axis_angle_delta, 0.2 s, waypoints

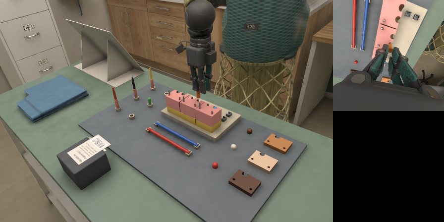R 634 -63 170, 0 0 -100, -96 30 0, 12. Base. Camera 1342 215 618, -70 -42 -58, -45 89 -10

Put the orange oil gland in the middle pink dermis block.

position: -0.1 0.0 -0.8; rotation: 0.80 0.61 0.00 0.7; gripper: 0.7
